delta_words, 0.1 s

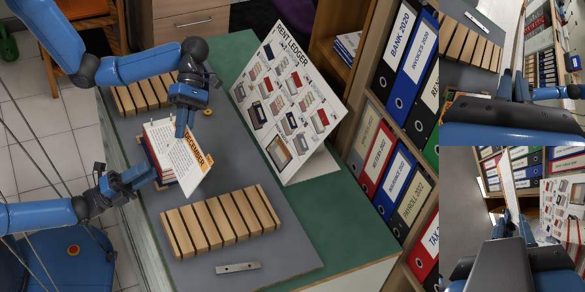R -128 1145 907, 81 -55 20, 52 84 17, 28. L -41 1066 966, -10 54 -84, -77 -57 -27, 9. Base. Camera 1309, 4 75 66, 100 -5 0

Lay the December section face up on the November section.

R left 10 up 17 near 9 tipaway 2 tipright 7 L left 46 up 2 away 3 tipnear 3 cw 1 tipleft 8 close 9 B500500500
